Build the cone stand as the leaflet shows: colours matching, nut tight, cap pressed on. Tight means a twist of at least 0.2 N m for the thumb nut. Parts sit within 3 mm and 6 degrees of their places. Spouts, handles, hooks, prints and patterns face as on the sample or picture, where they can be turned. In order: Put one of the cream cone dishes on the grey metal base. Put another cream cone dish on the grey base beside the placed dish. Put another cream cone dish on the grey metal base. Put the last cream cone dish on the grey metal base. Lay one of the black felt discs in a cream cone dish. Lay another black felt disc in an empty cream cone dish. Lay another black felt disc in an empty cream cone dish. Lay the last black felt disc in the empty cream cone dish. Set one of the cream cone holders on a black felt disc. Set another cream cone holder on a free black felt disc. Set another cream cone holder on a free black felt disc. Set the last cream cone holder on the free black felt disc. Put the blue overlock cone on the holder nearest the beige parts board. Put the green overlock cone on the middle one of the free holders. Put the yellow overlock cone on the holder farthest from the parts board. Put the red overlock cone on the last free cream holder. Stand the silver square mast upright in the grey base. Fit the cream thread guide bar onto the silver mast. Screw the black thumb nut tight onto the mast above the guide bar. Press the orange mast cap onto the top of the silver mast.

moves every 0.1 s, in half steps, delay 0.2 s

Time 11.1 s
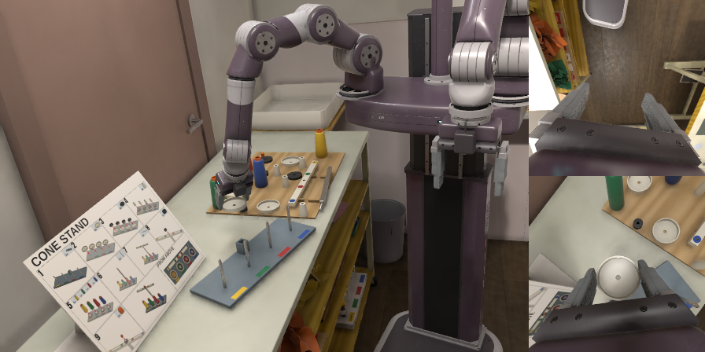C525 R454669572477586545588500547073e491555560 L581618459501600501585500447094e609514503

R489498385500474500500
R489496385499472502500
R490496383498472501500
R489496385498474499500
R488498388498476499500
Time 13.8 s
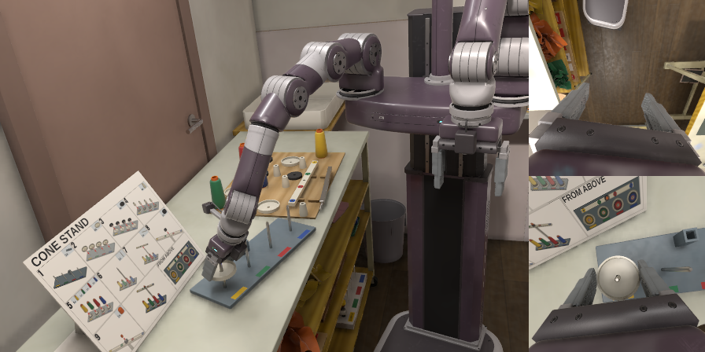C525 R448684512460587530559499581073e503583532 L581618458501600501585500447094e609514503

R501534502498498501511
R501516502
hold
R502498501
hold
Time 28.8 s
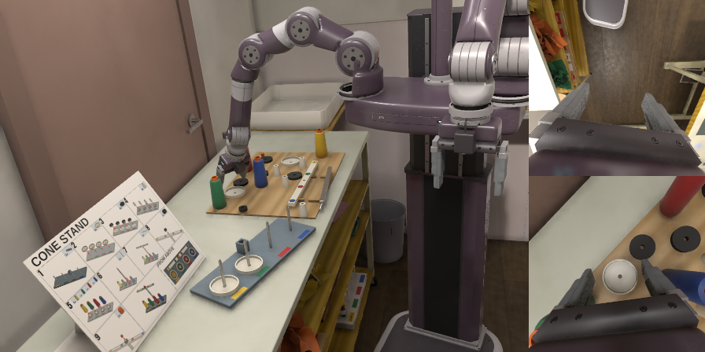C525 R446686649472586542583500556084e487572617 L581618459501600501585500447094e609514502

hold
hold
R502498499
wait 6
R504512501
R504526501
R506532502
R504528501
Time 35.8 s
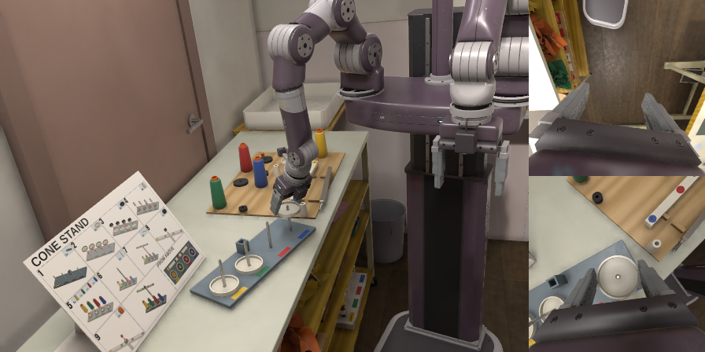C525 R493678573472586542583500556073e510558549 L581618459501600501585500447094e609514503

R500560500
R500548500
R500534500500500500511
R500516500
hold
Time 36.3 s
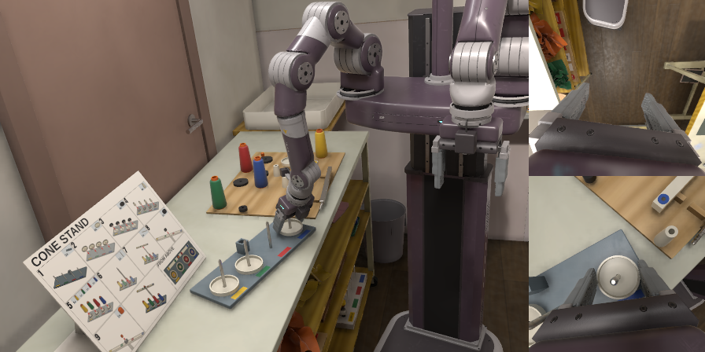C525 R493693573472586542583500556073e508573548 L581618459501600501585500447094e609514503

hold
R503498503
hold
hold
hold
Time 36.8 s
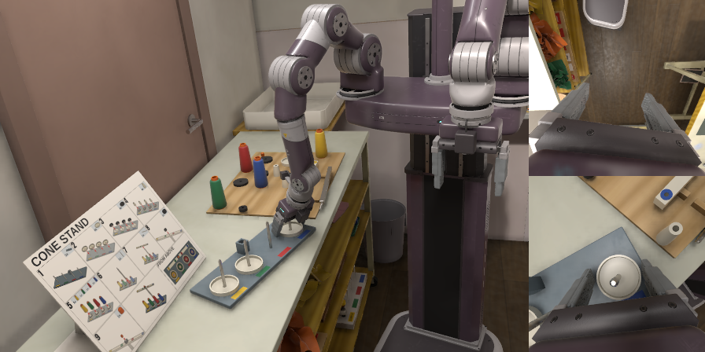C525 R492694573472586542583500556084e508576548 L581618459501600501585500447094e609514503

R502478501
R502454501
R501426502
R501404504
R491392508500502500500
R478396519
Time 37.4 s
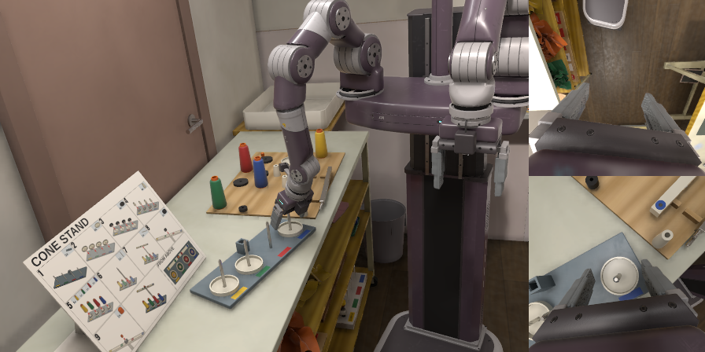C525 R492686572471586541583500556084e509567548 L581618458501600501585500447094e609514503

R454424539501504498500
R432454557501506498500
R423478574502508501500
R426492585502510501500
R440496595502510501500
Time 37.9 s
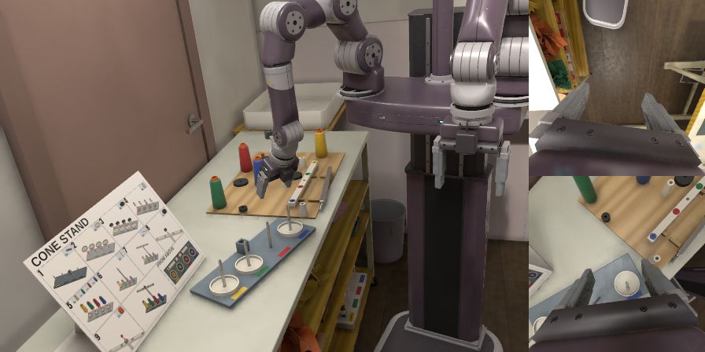C525 R483664580473587541584500554084e505545560 L581618458501600501585500447094e609514503

R454496603501508502500
R471494610501508502500
R486494615501510502500
R502494615501510502500e494498586
R513496614502508501500
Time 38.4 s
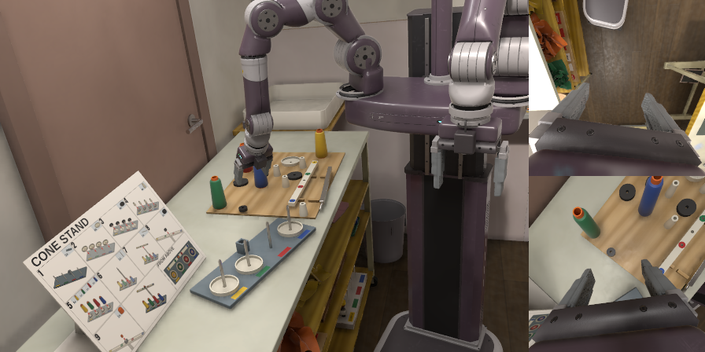C525 R468663605477587544588500547084e496545582 L581618459501600501585500447094e609514503

R524496613500508500500
R531496611500508500500
R540496609502508501500
R544496608502508501500
R548496607502508501500
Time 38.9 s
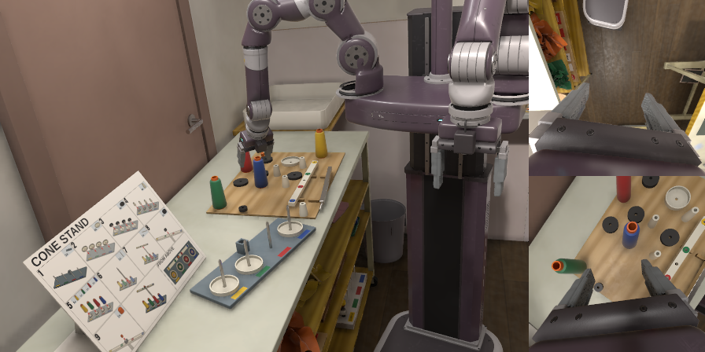C525 R471662634480587545592500540084e498544605 L581618459501600501585500447094e609514502

R546494607502508501500
R548496607502508501500
R548496607502508501500
R549496605500508500500
R547496605500510500500
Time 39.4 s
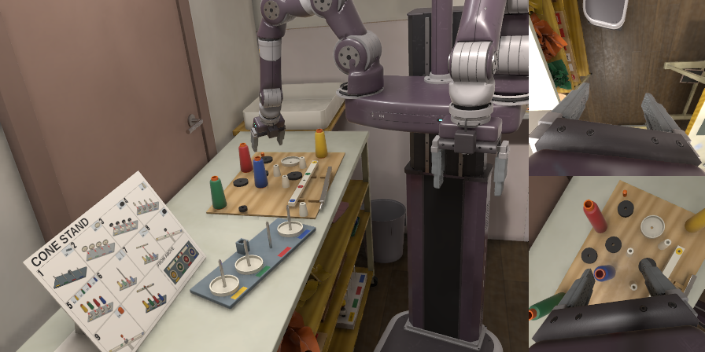C525 R482662663483587547594500534084e508545625 L581618459501600501585500447094e609514502

R546500607502508501500
R547506605502508501500
R545532592
R534560576502506499500
R522584548e501582546
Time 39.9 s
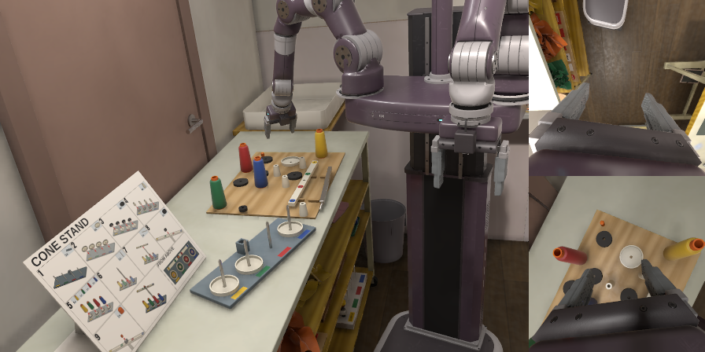C525 R494662691486587548596501527084e519549641 L581618459501600501585500447094e609514502

R513592520e496588528 Le501502502
R505578505
R504552499
R503526497
hold
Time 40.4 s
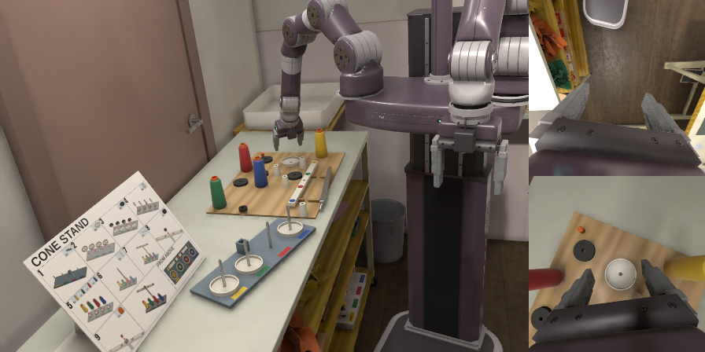C525 R499682702488587548597500525084e520568651 L581618459501600501585500447094e609514502

hold
hold
hold
hold
hold
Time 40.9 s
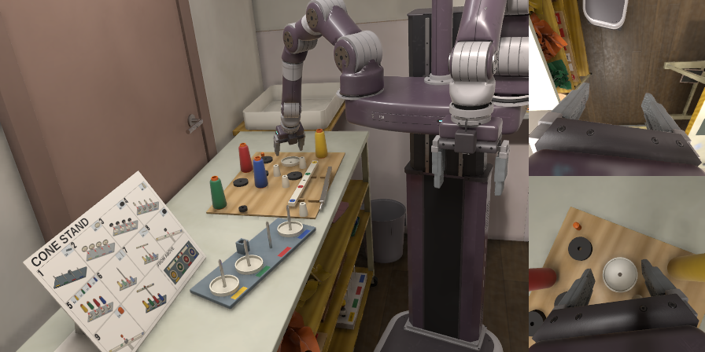C525 R499686702488586549597500525084e520572651 L581618459501600501585500447094e609514502

R502512501
R503528503
R503534505
R501530502
R502526501
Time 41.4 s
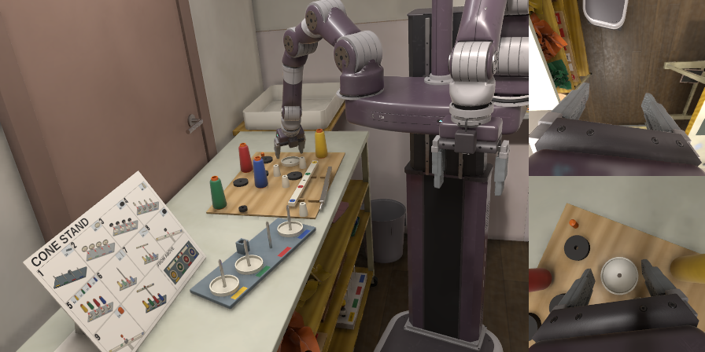C525 R499690702488586549597500525084e520575651 L581618459501600501585500447094e609514502

R502520499
R502512499
hold
hold
R500496500500500500497
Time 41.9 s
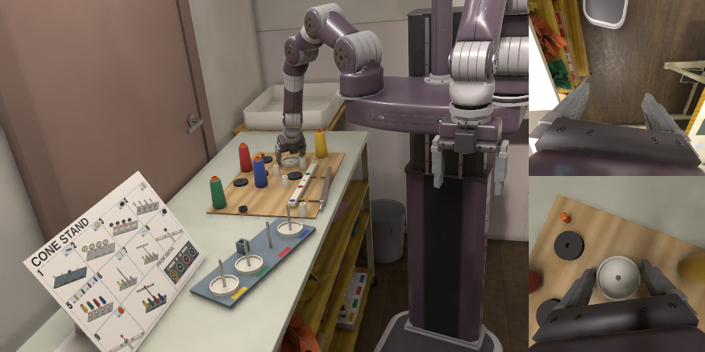C525 R499696703488586549597500525084e520582652 L581618459501600501585500447094e609514502

hold
R502498499500500500497
hold
R502498499499500502497
hold
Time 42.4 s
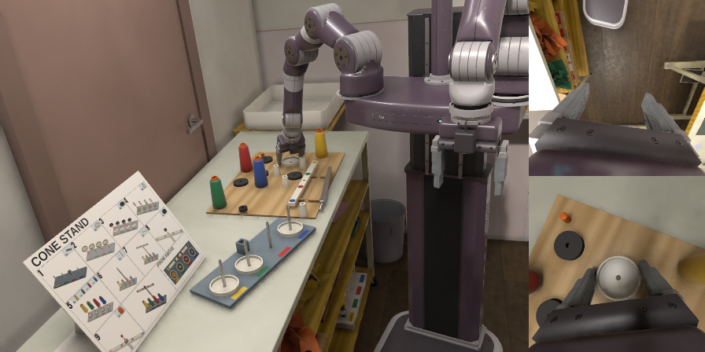C525 R499696703488587549597500525078e520582652 L581618459501600501585500447094e609514502

R501498498500500500497
hold
hold
hold
R502498501500500500497
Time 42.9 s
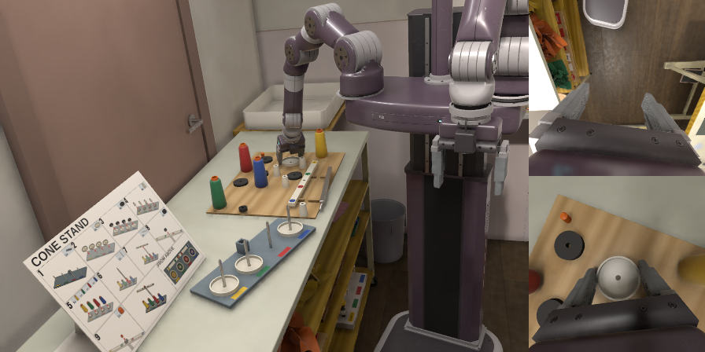C525 R499696703488587549597500525074e520582651 L581618459501600501585500447094e609514502

R502494501
R502478499
R501456498
R501428498
R501404498
R497394489
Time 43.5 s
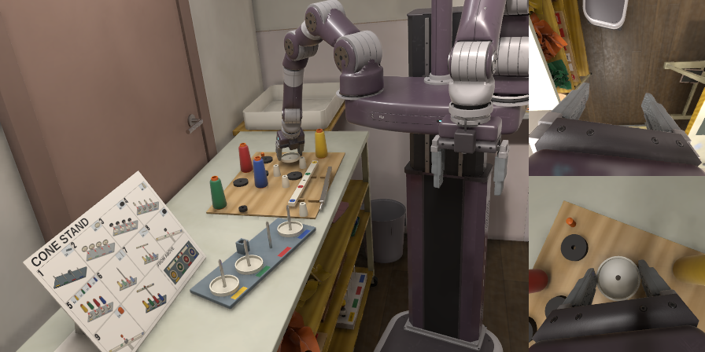C525 R499690703488587549597500525074e520578651 L581618459501600501585500447094e609514502

R489398472500496500500
R476422445500492500500
R465450419498490499500
R457476402498488499500
R454490398500486500500
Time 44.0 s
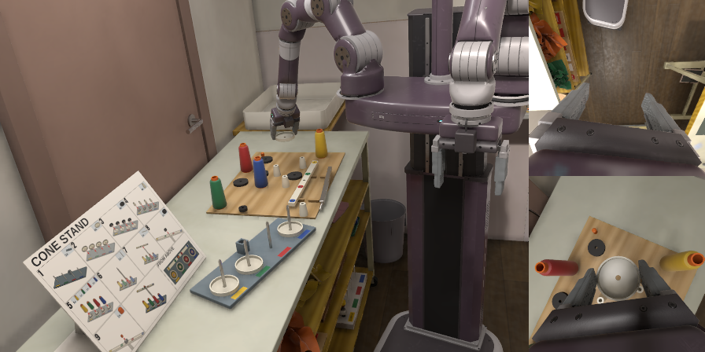C525 R495666695486586549596500528074e520554645 L581618459501600501585500447094e609514502

R455498396500486500500
R455498396498486499500e459488447 Le499500502
R455498396498484499500e460488443
R455498396500484500500e464492438
R455498396499486502500e463494433 Le501500498
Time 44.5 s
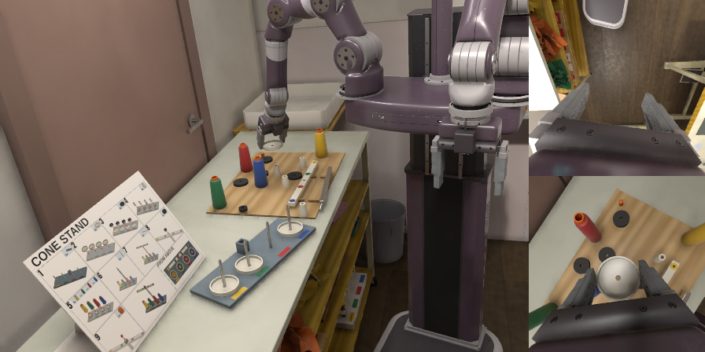C525 R483664668480586546592499540074e511548630 L581618459501600501585500447094e609514502

R455498396498486501500
R459498395498486499500
R462496391498484499500
R469498391499484502500
R475498391499484502500
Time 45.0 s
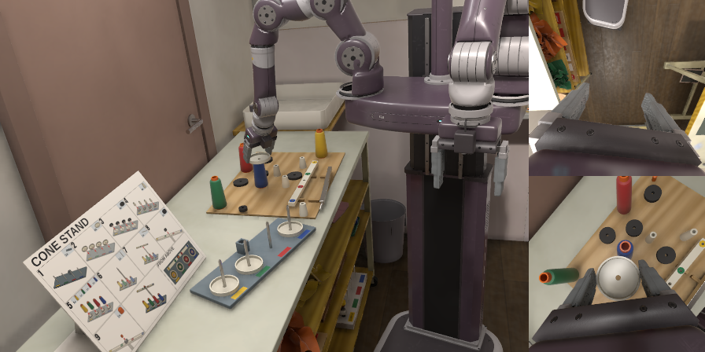C525 R471664640475586544586499551074e501546612 L581618459501600501585500447094e609514502

R482498389498484499500
R487498386498484499500
R493498388498484499500
R497496387498484501500
R505496387498484501500
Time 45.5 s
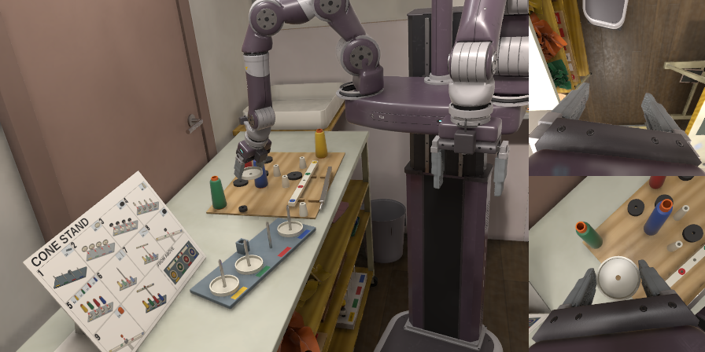C525 R466663611469586540578499562074e497546591 L581618459501600501585500447094e609514502

R512498387500484500500
R519498389500484500500
R524498388498484499500
R529498390498486499500
R535500393498486499500
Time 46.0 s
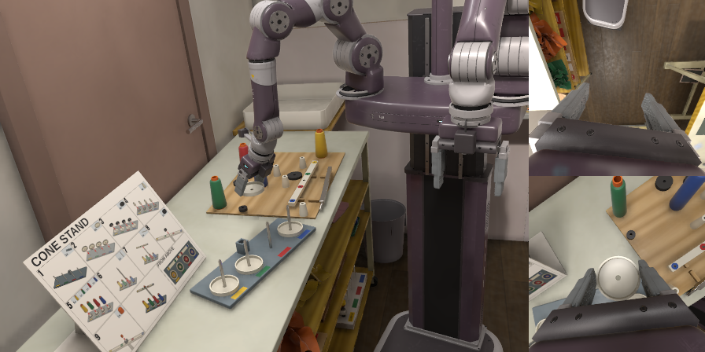C525 R468663581463586535569499573074e500545569 L581618459501600501585500447094e609514503

R535506398498486499500
R534514410498488499500
R524524438498490499500
R513532470
R505524491
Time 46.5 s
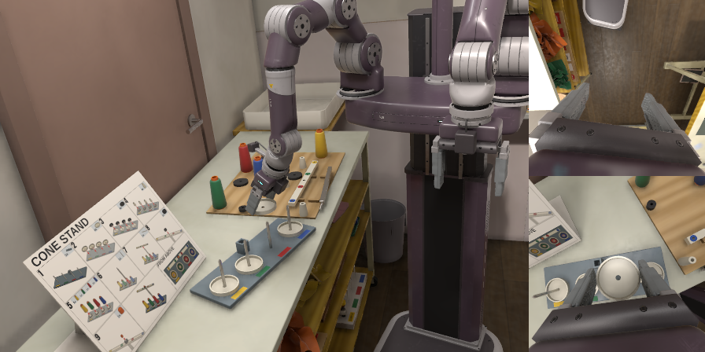C525 R476665555460586531560500580074e509547549 L581618458501600501585500447094e609514503

R502508499
hold
R504498501
hold
hold
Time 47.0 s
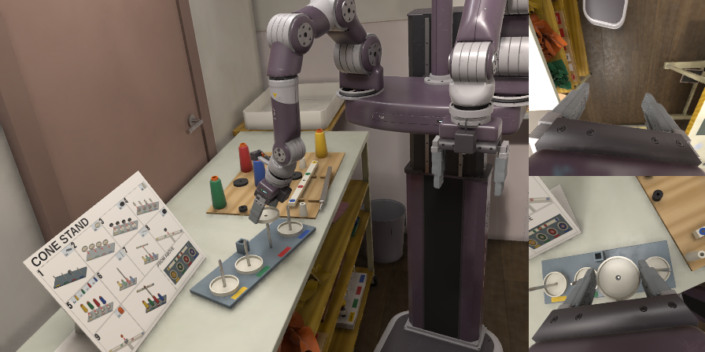C525 R477669553459587529559500581074e510551546 L581618459501600501585500447094e609514503

hold
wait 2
R502508501
R500518500
R500520500
R500518500
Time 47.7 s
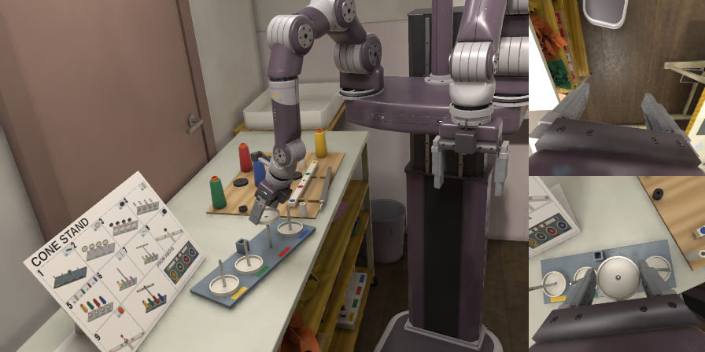C525 R477670553459587529559500581074e510552546 L581618459501600501585500447094e609514503

R501524502
R501532502
R501544502
R502554501
R502560501
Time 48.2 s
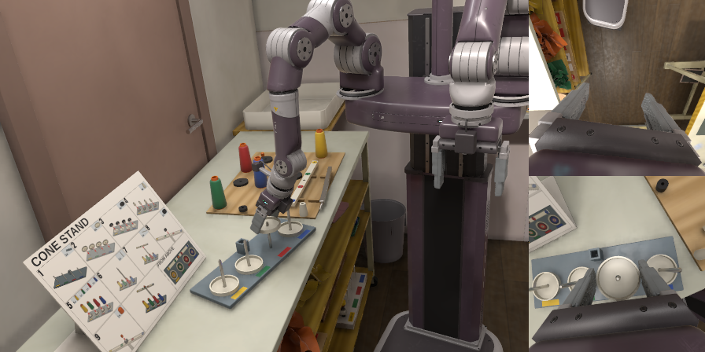C525 R477678553459587530559500581074e509559544 L581618459501600501585500447094e609514503

R502560501
R502546501
R502530501500500500509
R502514501
hold
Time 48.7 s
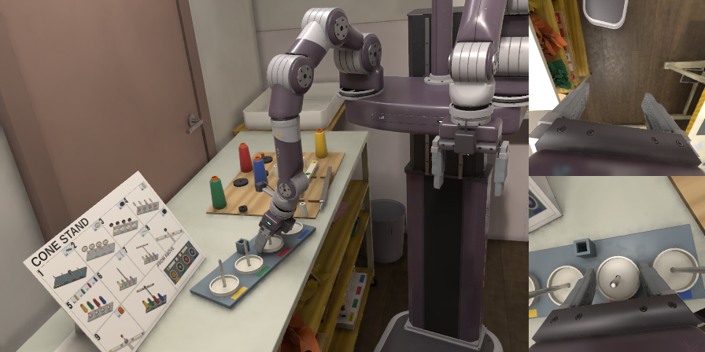C525 R477693553460586530559500581077e507574543 L581618459501600501585500447094e609514503

hold
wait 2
R501478502
R501452502
R501424504
R497406512500500500482
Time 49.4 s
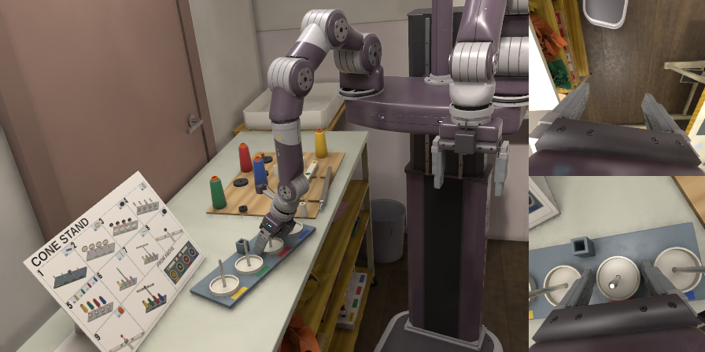C525 R477693553460586530559500581083e507574543 L581618459501600501585500447094e609514503

R486408534500504500500
R474422561499506498500e476424549 Le499504498
R463450585499508498500
R459474601499510498500
R463486608499512498500
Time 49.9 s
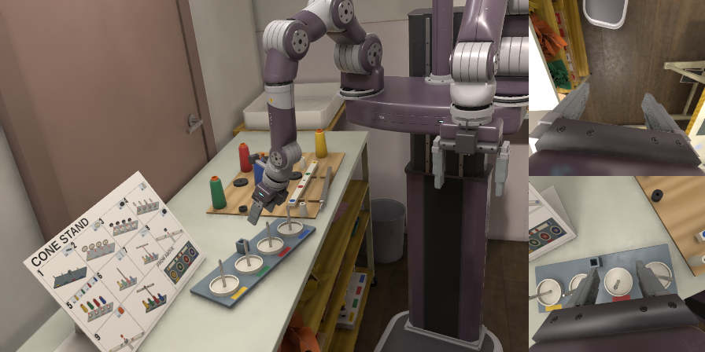C525 R474671559460587529560500580065e506553550 L581618458501600501585500447094e609514503

R471486610499512498500
R478484612501512498500
R484484614501510498500
R490486616499510498500
R492486614499512498500
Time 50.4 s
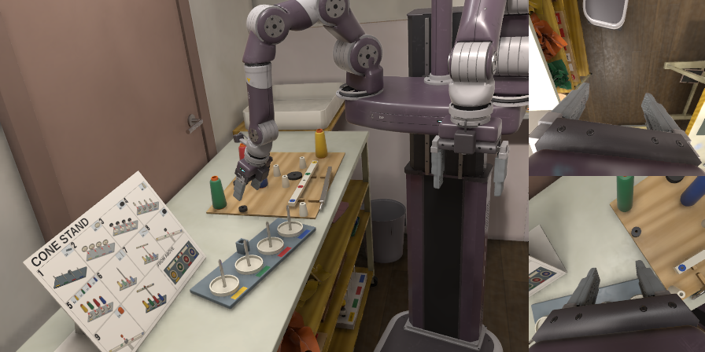C525 R464666586466589531568500574065e497547573 L581618459501600501585500447094e609514503

R499486614499512498500
R502484615498512499500
R506484616498510499500
R511486615499510498500
R513484614499512498500
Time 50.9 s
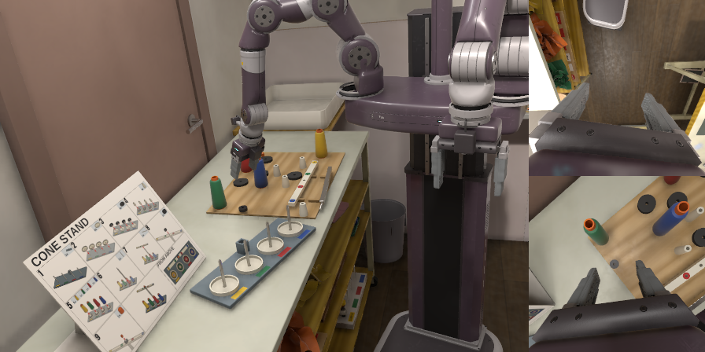C525 R462663616471590532575500567065e497544597 L581618459501600501585500447094e609514503

R517486615499512498500
R519486616501510498500
R520486614501510498500
R520484614498510499500
R520484614498510499500
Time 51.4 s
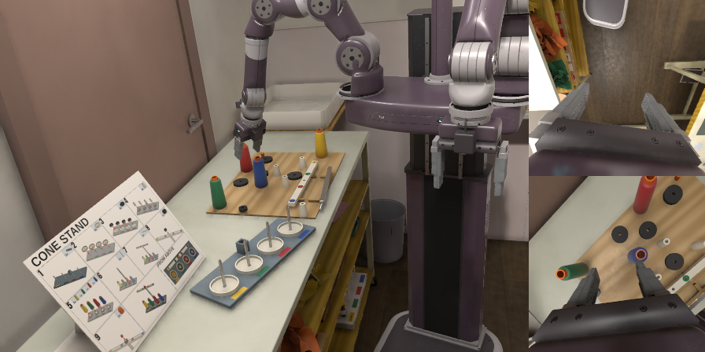C525 R465660647476591532580500559065e501542618 L581618459501600501585500447094e609514502

R520486614499510498500
R517486609499510498500
R512488589498510499500
R510490567500508500500
R509490555
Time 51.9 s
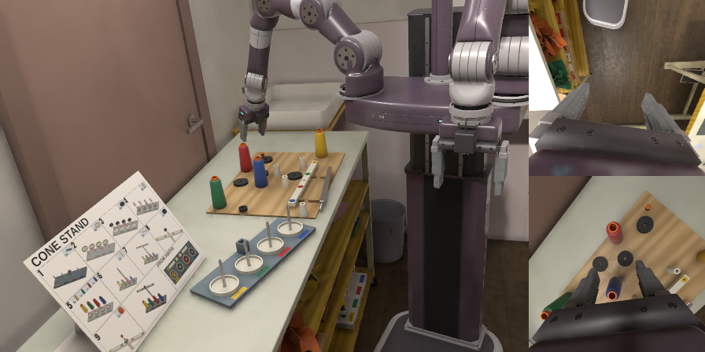C525 R469656676480593532585500552065e504541638 L581618459501600501585500447094e609514502

R510490553501504498500
R509490563499506498500e514516525 Le498498499
R510490576499508498500
R511490584496508499500
R510504590496506501500
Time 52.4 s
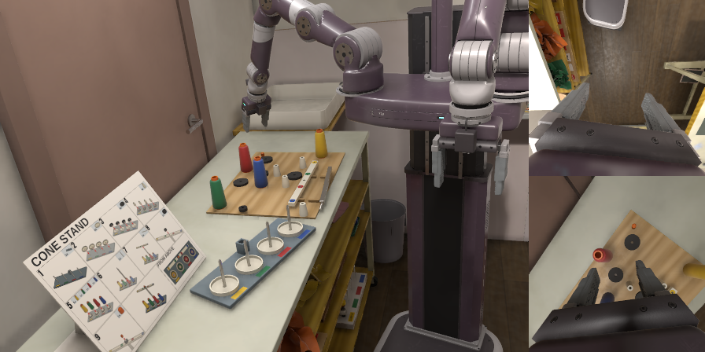C525 R472655692483593533588499547065e506542646 L581618459501600501585500447094e609513502

R515538587498506499500
R510570565500506500500
R507594535
R503606511
R502604501
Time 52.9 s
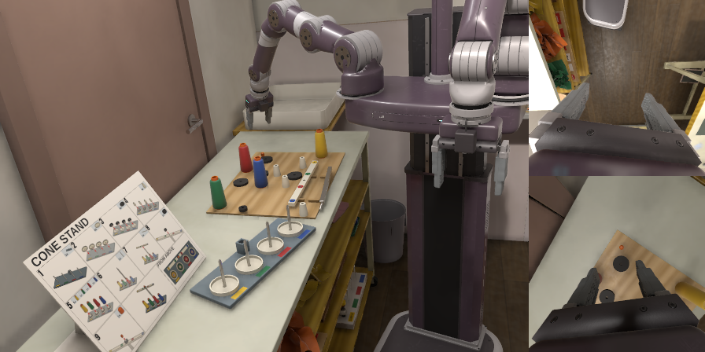C525 R474662714486594531591500541065e510558656 L581618459501600501585500447094e609514502

R503584497
R503558497
R503530497
hold
hold
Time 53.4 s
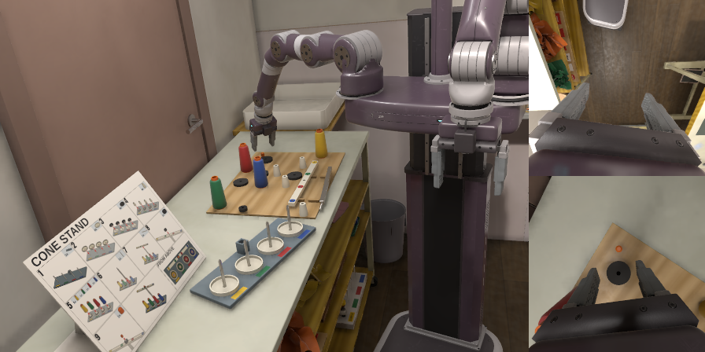C525 R474685715486594531591500541065e510580658 L581618459501600501585500447094e609514502

hold
hold
hold
R501498498
hold
R501498498
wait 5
R503510497500506500500
R504522495500512500500
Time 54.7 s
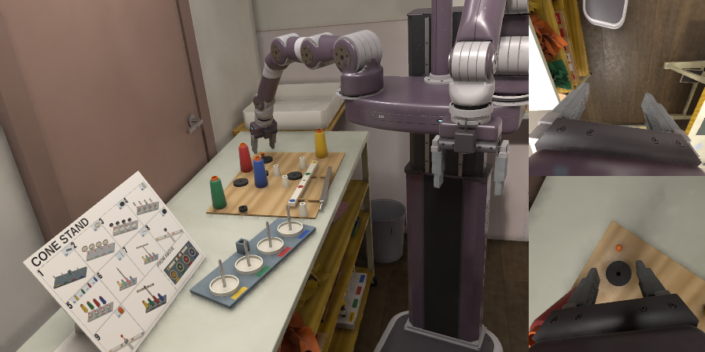C525 R474687715486594531591500541065e510582658 L581618459501600501585500447094e609514502

R504530493499516502500
R504534495499516502500
R503532497500510500500
R502524499500504500500
R502512499
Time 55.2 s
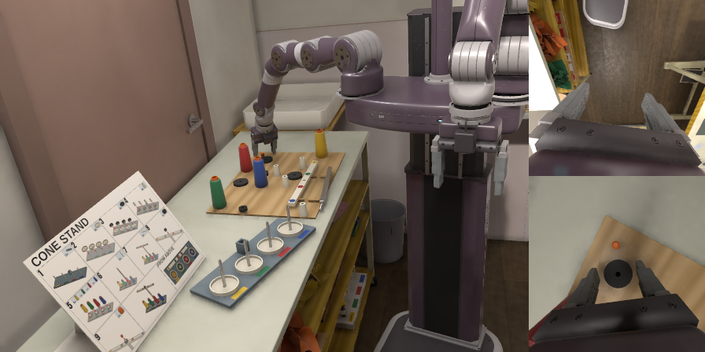C525 R475693714488594532595501531065e509588657 L581618459501600501585500447094e609514502

hold
hold
R502498499500500500490
hold
hold
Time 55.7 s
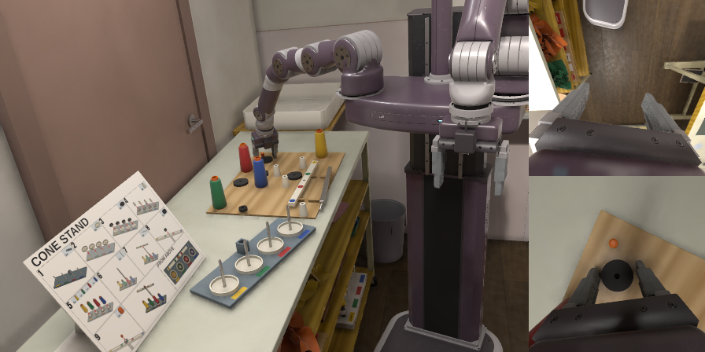C525 R475697714489594532596501530065e509592656 L581618459501600501585500447094e609514502

hold
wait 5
R500498500502500501507
hold
R501498498500500500500
R502498499
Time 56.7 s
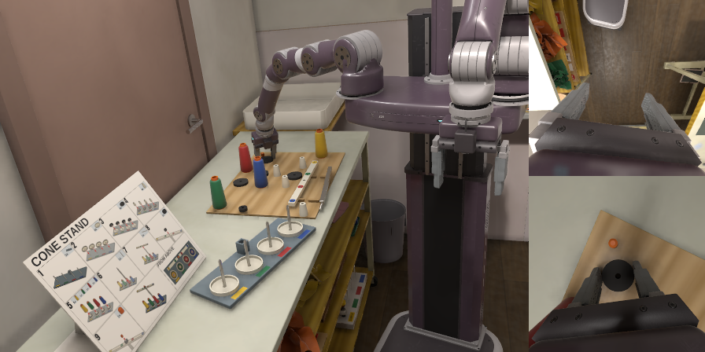C525 R475697714489594533596501530060e509592656 L581618459501600501585500447094e609514502

R502498499500504500500
R502498501500508500500
R502498501500514500500
R504498501499522502500
R504498499500526500500
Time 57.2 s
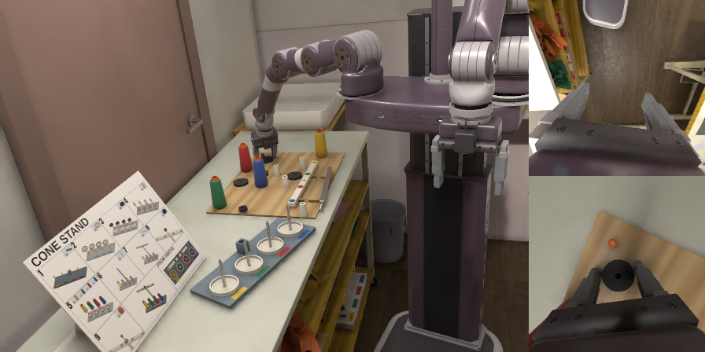C525 R475697714490594533596500527062e509593656 L581618459501600501585500447094e609514502

R504498499500526500500
R502498499500522500500
R502498499500518500500
R502498499502510501500
hold
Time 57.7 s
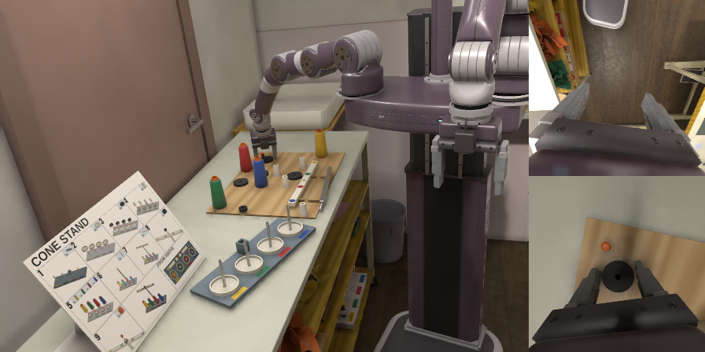C525 R476697715497594534600501506062e508595655 L581618459501600501585500447094e609514502

hold
hold
R501498498498500499493
hold
hold
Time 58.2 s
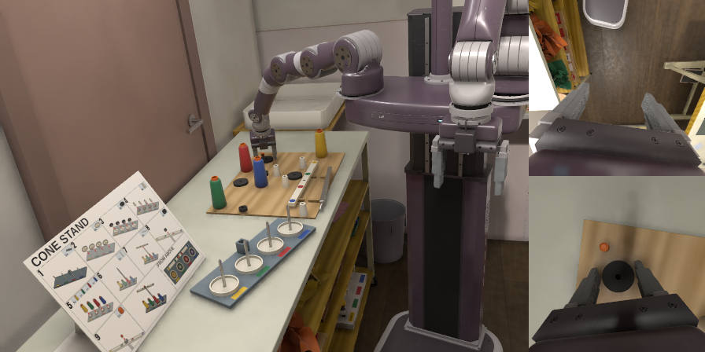C525 R476697715499594535600501501062e508595654 L581618459501600501585500447094e609514502

hold
hold
hold
hold
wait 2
R502476499
